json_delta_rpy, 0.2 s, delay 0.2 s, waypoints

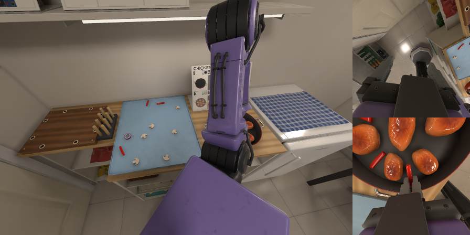R 92 -524 54, 0 0 -100, -96 27 0, 11. L 492 320 405, 0 0 -100, 0 -100 0, 94. Base. Head -54 49. Camera 96 -63 612, 39 -54 -75, -81 -58 0

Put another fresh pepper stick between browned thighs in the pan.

{"right": {"position": {"x": 0.2, "y": -0.6, "z": -31.2}, "rotation": {"roll": 0.1, "pitch": 0.2, "yaw": 0.7}, "grip": 0.09}, "left": {"position": {"x": -0.4, "y": 0.7, "z": -0.2}}, "base": {"forward": 0.7, "left": 0.0, "turn_left": 0.0}}
